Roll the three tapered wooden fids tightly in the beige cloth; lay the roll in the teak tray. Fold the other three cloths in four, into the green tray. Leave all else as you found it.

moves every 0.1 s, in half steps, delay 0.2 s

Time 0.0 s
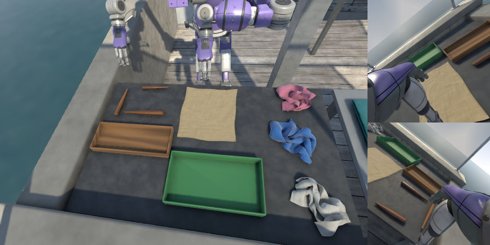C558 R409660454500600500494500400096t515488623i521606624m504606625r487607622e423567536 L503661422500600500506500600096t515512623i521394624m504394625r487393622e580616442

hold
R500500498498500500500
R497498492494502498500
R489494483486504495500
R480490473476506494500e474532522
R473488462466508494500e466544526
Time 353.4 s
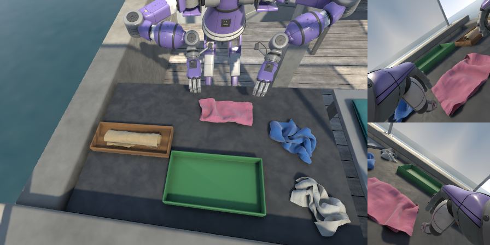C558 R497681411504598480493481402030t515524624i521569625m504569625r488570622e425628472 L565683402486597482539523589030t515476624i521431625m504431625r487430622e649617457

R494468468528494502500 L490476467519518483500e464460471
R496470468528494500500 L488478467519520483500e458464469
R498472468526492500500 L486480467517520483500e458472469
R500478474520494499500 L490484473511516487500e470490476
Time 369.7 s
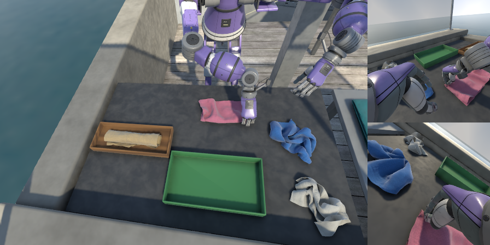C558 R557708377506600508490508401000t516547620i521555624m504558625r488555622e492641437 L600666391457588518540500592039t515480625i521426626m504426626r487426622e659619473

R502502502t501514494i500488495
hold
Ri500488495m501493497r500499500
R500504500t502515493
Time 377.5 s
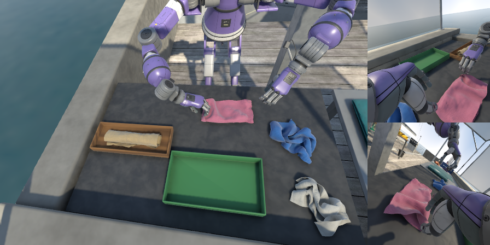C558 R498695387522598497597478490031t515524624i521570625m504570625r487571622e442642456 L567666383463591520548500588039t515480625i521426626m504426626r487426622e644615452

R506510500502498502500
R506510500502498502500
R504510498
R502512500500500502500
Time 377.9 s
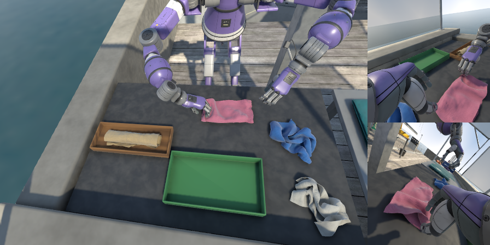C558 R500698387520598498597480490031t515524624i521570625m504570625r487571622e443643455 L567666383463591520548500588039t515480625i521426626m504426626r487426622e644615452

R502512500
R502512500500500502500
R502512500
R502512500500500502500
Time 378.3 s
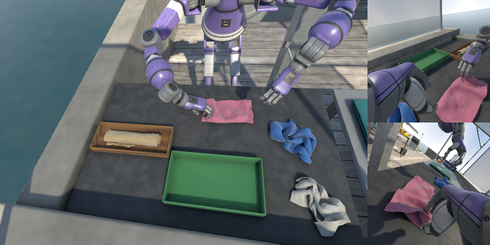C558 R500700386519598498598481490031t515524624i521570625m504570625r487571622e444643454 L567666383463591520548500588039t515480625i521426626m504426626r487426622e644615452

R502510500
R502510500
R502512500
R502512500
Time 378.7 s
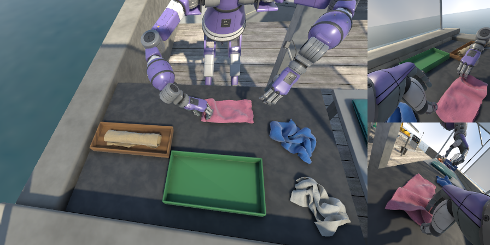C558 R501702387518598498598482490031t515524624i521570625m504570625r487571622e445644454 L567666383463591520548500588039t515480625i521426626m504426626r487426622e644615452

R500510500
Re500494500
hold
hold
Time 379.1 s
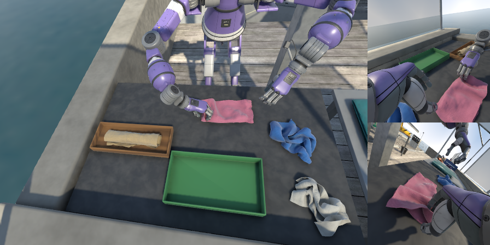C558 R501705387518598498598482490031t515524624i521570625m504570625r487571622e446646454 L567666383463591520548500588039t515480625i521426626m504426626r487426622e644615452

hold
R502504498500500506500
R504508498501500512500
R506510498501500516500
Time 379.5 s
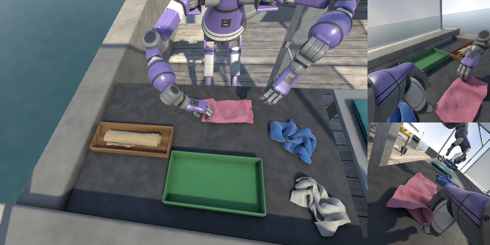C558 R501705386517598498598483490031t515524624i521570625m504570625r487571622e446645454 L567666383463591520548500588039t515480625i521426626m504426626r487426622e644615452

R504510500501500514500
R502508500501500508500
hold
hold
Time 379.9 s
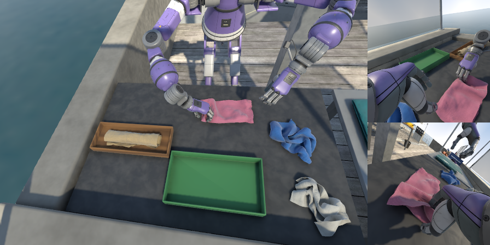C558 R501707386507600499599493490031t515524624i521570625m504570625r487571622e447643452 L567666383463591520548500588039t515480625i521426626m504426626r487426622e644615452

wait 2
R500504500
R500506500
R502506500
R502506500
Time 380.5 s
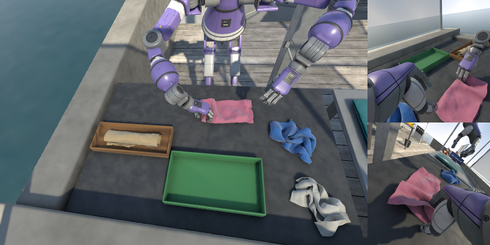C558 R501707386507600499599493490031t515524624i521570625m504570625r487571622e448643452 L567666383463591520548500588039t515480625i521426626m504426626r487426622e644615452

R500508500
R500508500t500502500i500499500m500499500r500496500
Rt500508499i500496499m500497499r500494500
R502508500t501515497i500492498m500496499
R504508502t502524493i500487497m500493498
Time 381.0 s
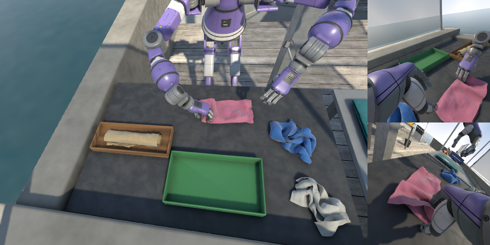C558 R501708386507600499599493490031t515523624i521570625m504569625r487569622e448644451 L567666384463591520548500588039t515480625i521426626m504426626r487426622e644615452

R504506502t502523492i499487497m500493498r500498500
Rt499490503i500505502m500502501r500503500
Rt498486505i500507502m500503502r500499500
R500504500t499492503i500503501m500501501r500496500
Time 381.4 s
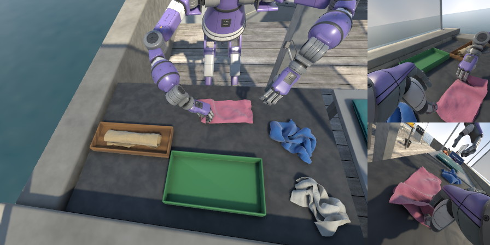C558 R502709386507600499599493490001t517544619i521558623m504562623r487564622e448644451 L567666383463591520548500588039t515480625i521426626m504426626r487426622e644615452

R502508500t500501501i500498500
R500508500t500499501i500498500
Rt500501500i500498500m500499500r500498500
R502508500
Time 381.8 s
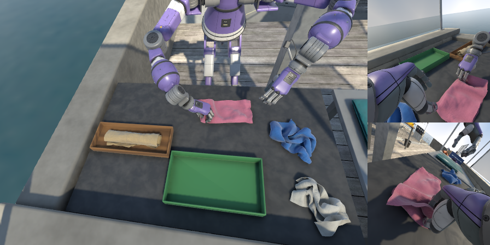C558 R502708386507600499599493490011t516537622i521562624m504564624r487561622e448644451 L567666384463591520548500588039t515480625i521426626m504426626r487426622e644615452

R502506500t500504499i500496499m500498500
R502506500t500508497i500494498m500497499
R502506500t501515495i500491497m500495499r500499500
Rt502517493i500490496m500495498
R502504500t502514494i500491497m500495499r500499500
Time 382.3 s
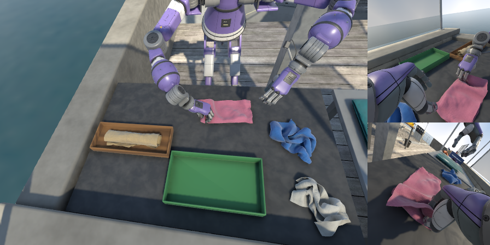C558 R502708386507600499599493490006t516540621i521559624m504562624r487560622e449644451 L567666384463591520548500588039t515480625i521426626m504426626r487426622e644615452

R502506500t502514494i499490497m500496499r500498500
Ri499490497
Rt501512496i499491498r500498500
Rt501514494i500489496m500497499r500498500
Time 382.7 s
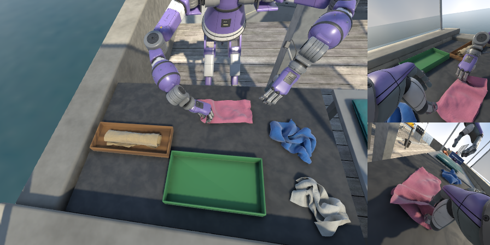C558 R503709386507600499599493490000t516545620i521557623m504557623r487558622e449644451 L567666384463591520548500588039t515480625i521426626m504426626r487426622e644615452

R502508500t501513495i500490497m500497500r500498500
Rt502515493i500488496m500496499r500498500
hold
R502506502t502517492i499487495m500496499r500498500
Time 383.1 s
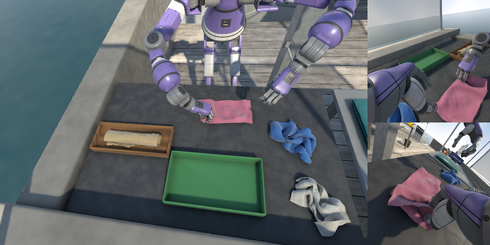C558 R503708386507600499599493490000t516545621i521557624m504555623r487556622e449644451 L567666384463591520548500588039t515480625i521426626m504426626r487426622e644615452

Rt502518492
R502508500
R504508500i499486495r500499500
Rt502519492m501496499r500499500
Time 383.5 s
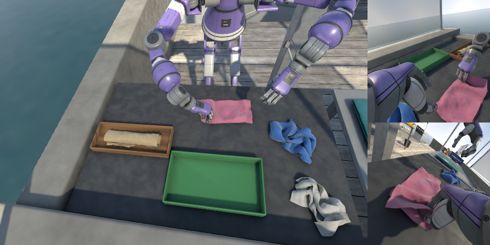C558 R503708386507600499599493490000t516545621i521557624m504554623r487554622e449644451 L567666384463591520548500588039t515480625i521426626m504426626r487426622e644615452

R502506502t502519491
Rr500498500
Rt502520490i499485494m500495498
hold
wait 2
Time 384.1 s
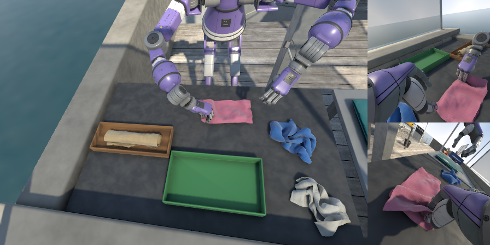C558 R504708386507600499599493490000t516545622i521557625m505553624r487553622e449644451 L567666384463591520548500588039t515480625i521426626m504426626r487426622e644615452

hold
R500494500
R500482500i500484494
R502466498
R502454500
R504450500t503521490r500499500
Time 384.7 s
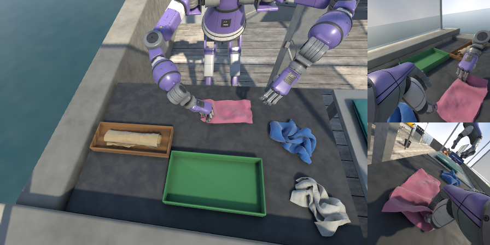C558 R504706386507600499599493490000t516545622i520556625m504552624r487552622e449643451 L567666383463591520548500588039t515480625i521426626m504426626r487426622e644615452

R506450498500500498500
R508452497
R510452497500500496500m500495498e496476498
R512454499500500496500i500483493e496474498
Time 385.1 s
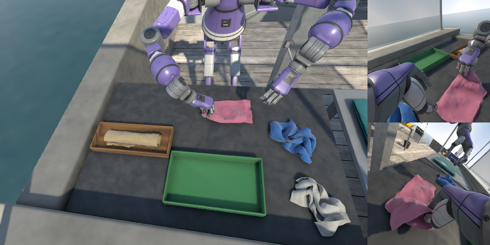C558 R505695386508600499599492490000t516545622i520556625m504552624r487551622e447639451 L567666383463591520548500588039t515480625i521426626m504426626r487426622e644615452

R512452499500500496500
R512454499500500496500r500499500
R514454497t502521490
R516454497500500496500m501496498
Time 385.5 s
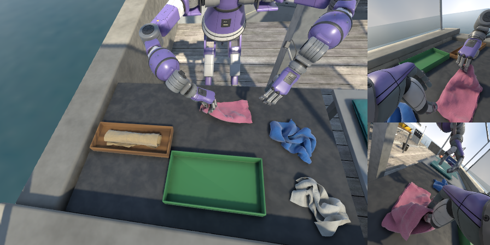C558 R508685385510599499599490490000t516545622i521556625m504551624r487551622e446634450 L567666383463591520548500588039t515480625i521426626m504426626r487426622e644615452

R516454495
R516456495500500498500
R516456497500500498500
R514466499
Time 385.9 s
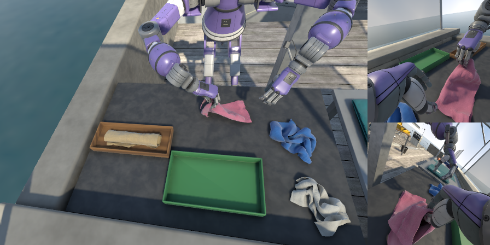C558 R511675385512599499599488490000t516546622i521556625m504552624r487550622e447631449 L567666383463591520548500588039t515480625i521426626m504426626r487426622e644615452

R510480499500500498500
R504490498
hold
hold
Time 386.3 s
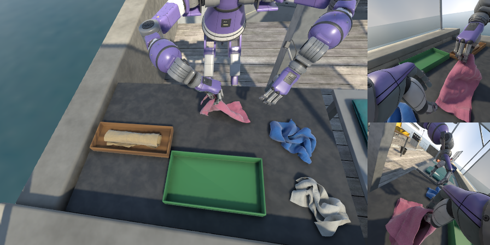C558 R514669384514599499599486490000t516546622i521556625m504552624r487550622e448628448 L567666383463591520548500588039t515480625i521426626m504426626r487426622e644615452

hold
hold
hold
hold
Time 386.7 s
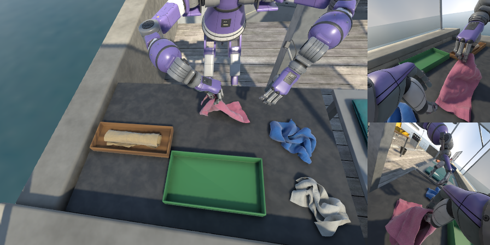C558 R514669384514599499599486490000t516546622i521556625m504552624r487550622e448628448 L567666383463591520548500588039t515480625i521426626m504426626r487426622e644615452

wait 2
R506486500498502498500e496488502
R514472501
R520460503500506496500
R524454504500508496500
R524450506498510494500
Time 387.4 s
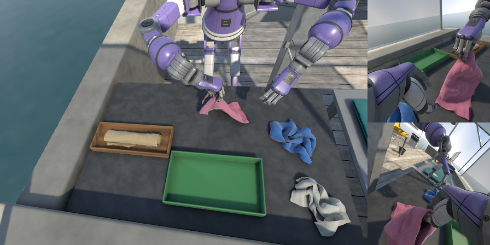C558 R515665384515599498598485489000t516546622i521556625m504552624r487550622e448626448 L567666383463591520548500588039t515480625i521426626m504426626r487426622e644615452

R522448508498512494500
R513448511499518492500
R507448515499524490500e470472522
R501454516499526492500
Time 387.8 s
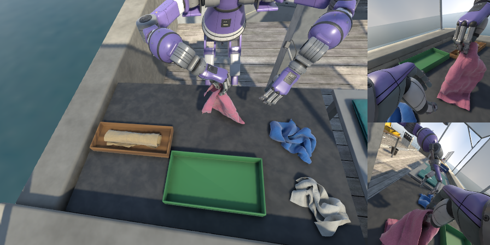C558 R520654385519598496596481481000t516546622i521556625m504552624r487550622e447622449 L567666383463591520548500588039t515480625i521426626m504426626r487426622e644615452

R499462518501528492500
R497470518501530492500
R497474518499528492500
R497476518499528492500
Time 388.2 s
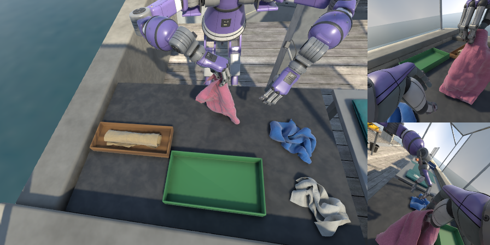C558 R521645389523597491589475462000t516546622i521556625m504552624r487550622e440617454 L567666383463591520548500588039t515480625i521426626m504426626r487426622e644615452

R495478520498528494500
R495480520498530494500
R497482520501530492500
R497484520501530492500e482476527
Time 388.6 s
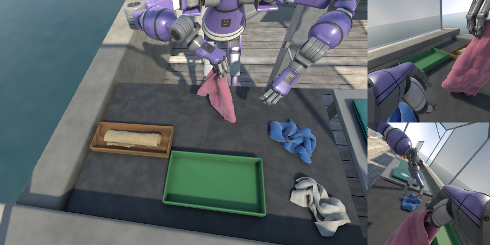C558 R520640392525595484578470445000t516546622i521556625m504552624r487550622e434613460 L567666383463591520548500588039t515480625i521426626m504426626r487426622e644615452

R495486518498528494500e486478523
R495486518498528494500e486486521
R493488520498530494500e487492519
R493488520498530494500e489496515
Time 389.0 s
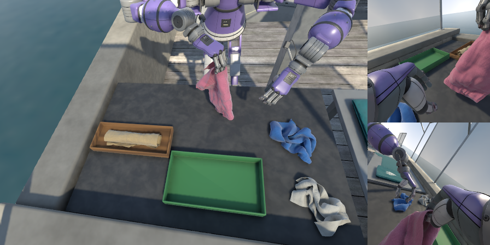C558 R519636396526594478563466430000t516546622i521557625m504551624r487550622e431608466 L567666383463591520548500588039t515480625i521426626m504426626r487426622e644615452

R491488519497528492500e491496515
R491490519497530492500
R489488519494530494500
R489490519494528494500
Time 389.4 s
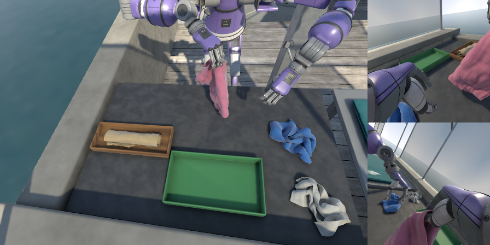C558 R517634400526592470544461419000t516546622i521557625m504551624r487550622e428607470 L567667383463591520548500588039t515480625i521426626m504426626r487426622e644615452

R487492519494528494500
R487496519496530494500
R487498519496528494500
R491498515496522496500
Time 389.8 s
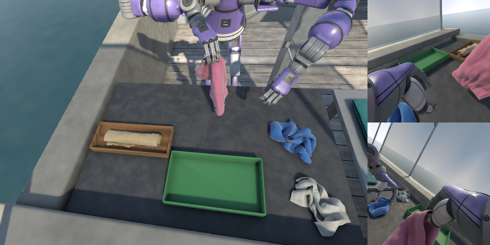C558 R515632404522589461524456413000t517546622i521557626m504551624r487550622e427607472 L567666383463591520548500588039t515480625i521426626m504426626r487426622e644615452

R493498512496514498500
hold
R498500502500502500500t502521489
hold
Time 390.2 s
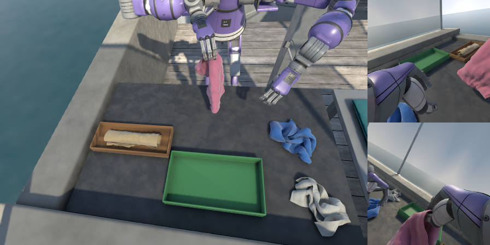C558 R513631407519587455510453412000t517546622i521557626m504551624r487550622e428607471 L567666383463591520548500588039t515480625i521426626m504426626r487426622e644615452

hold
hold
hold
hold
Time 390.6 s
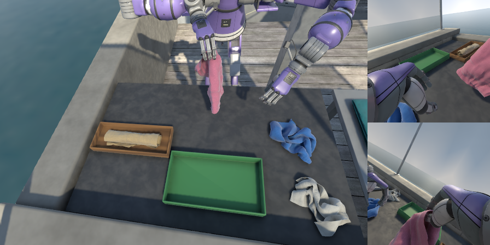C558 R512631407519588455510453412000t517546622i521557626m504551624r487550622e428607471 L567666383463591520548500588039t515480625i521426626m504426626r487426622e644615452

hold
hold
hold
hold
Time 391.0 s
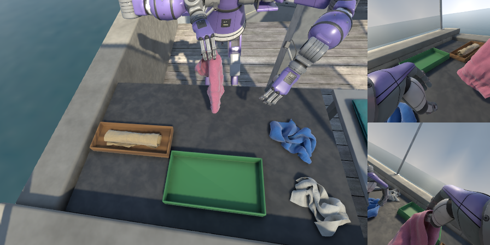C558 R512631407519588456510453412000t517546622i521557626m504551624r487550622e428607471 L567666383463591520548500588039t515480625i521426626m504426626r487426622e644615452

hold
hold
hold
hold
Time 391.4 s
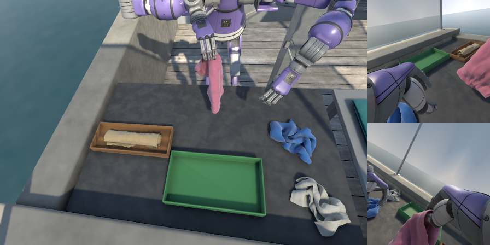C558 R512631407519588456510453412000t517546622i521557626m504551624r487550622e428607471 L567666383463591520548500588039t515480625i521426626m504426626r487426622e644615452

hold
hold
hold
hold
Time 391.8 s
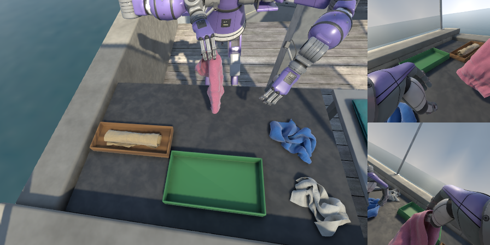C558 R512631407519588456510453412000t517546622i521557626m504551624r487550622e428607471 L567666383463591520548500588039t515480625i521426626m504426626r487426622e644615452

hold
hold
hold
hold
hold
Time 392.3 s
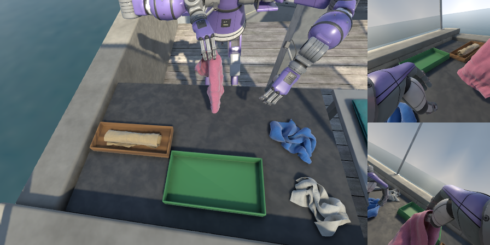C558 R512631407519588456510453412000t517546622i521557626m504551624r487550622e428607471 L567666383463591520548500588039t515480625i521426626m504426626r487426622e644615452

hold
hold
R498496500500496500500 L504496502495498508500t500501500m500499500r500499500
R498492500500490500500 L506494504489496515500t500502500i500499500r500498500
R496486500498484500500 L510492507484494523500
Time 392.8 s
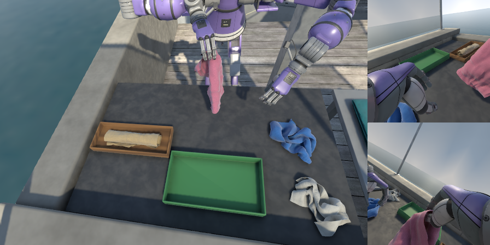C558 R512631407519588456510453412000t517546622i521557626m504551624r487550622e428607471 L567666383463591519548501588039t515480625i521426626m504426626r487426622e644615452

R494482500498482500500 L509490509482494527500t501502500i500498500m500498500
R494482500498480498500e486498529 L509488509480494529500
R494482500500480498500 L509488509478494529500t500502500r500499500
R494484500498480500500 L511490509478494529500t500501500i500499500
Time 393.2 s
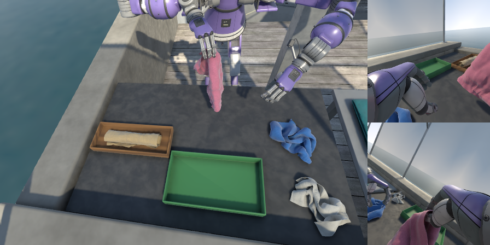C558 R512628407524587457520453414000t517546622i521557626m504551623r487550622e425608475 L568664384447584507542519589043t515482625i521424626m504424626r487424622e650619458

R494484500498480500500t502520490 L511492509478494529500t500502500i500499500m500499500r500498500
R494482500498480500500 L509490511478494529500t500501500
R496482500500480500500 L507490511478496527500t500502500i500498500m500498500r501498500
R496484500500480498500 L507492509476498522500
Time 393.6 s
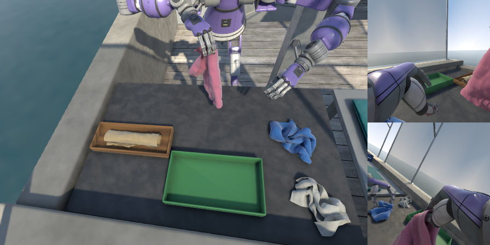C558 R511625407530587460531452418000t516547622i521557626m504551624r487550622e422608480 L570662386432573493533539586045t515483625i521423626m504423626r487423622e656627467

R496484498498480498500 L507492509477498520500t500499500i499500500m500500499r501500500
R496486498498480500500 L507492511477500520500t500501500i500499500m500499500r500499500
R496484498498478500500 L507490511473502520500t500500499i500500499m501500500r499500500
R498484500500478498500 L509488511469504520500t500502500i500498500m500498500r499498500
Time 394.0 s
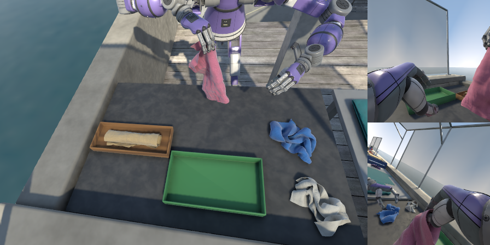C558 R510621407536586465543451424000t516547622i521556626m504552624r487550622e421609483 L571659387421558480523557579048t515485625i521422626m504422626r488421622e657641475

R498484498500478498500 L509488511467506518500t500501500i500499500m501500500r500499500
R498486500498480500500 L509488511467508514500t500503500i500498500m500498499r500498500e454588521
R498488500498480500500 L509488511467508512500t500501500i500499500m500499500r500499500e447582514
R500486500498482498500 L509490511465508510500t500502500i500498500m500498500r500498500e443576508
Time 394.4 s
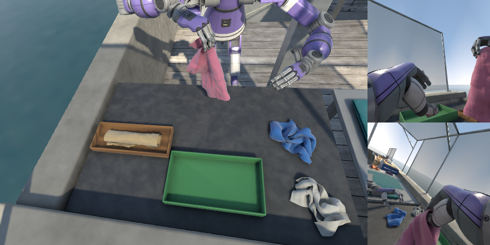C558 R510618407542586470554450432000t516547622i521556626m504552624r487550622e421609483 L573656389414542472516576563050t515486624i521421625m504421625r487420622e652660482

R500488502498484498500 L509490509465506510500t500501500i500499500m500499500r500499500e440566502
R500490502498484498500 L507490509465506510500t500502500i500498500m500498500r500498500e438558496
R500490502498484498500 L505488510465506508500t500501500i500499500m500499500r500499500e439548490
R500492502498486498500 L505490510465508508500t500502500i500498500m500498500r500498500e439540484
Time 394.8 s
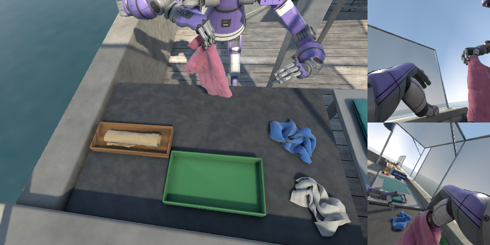C558 R510615407547585475563448442000t515547622i521556626m504552624r487550622e421611482 L575652391409525467511592538054t515487624i521419625m504419625r487419622e641676484

R500490502498486498500 L505490508465508508500t501500500i500499500m500499500r500499500e441532478
R500492502500486500500 L505492508468506506500t500502500i500498500m500498500r500498500e444526474
R500492502500484500500 L505492510468506506500t500501500i500500501m500499500r500499500e446520472
R500490502498484498500 L505492510466506506500t500502500i500499500m500499500r500499500e456510471
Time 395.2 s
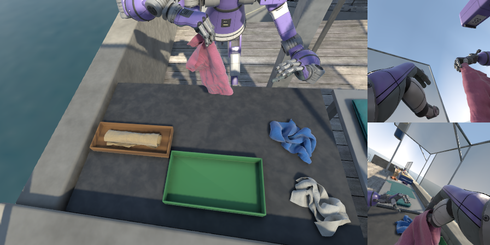C558 R510613408551584480568447450000t515547622i521556625m504552624r487550622e422612480 L577650394406511467507599513057t515489624i521417625m504417625r487417622e627685481

R498490502498484496500 L503494510464506503500t500501500
R498490502500486498500 L503496510464506503500
R500490502500484498500 L503496510466506504500
R500490502500482498500e509498485 L503498510466504502500m500499500r500499500e474496470
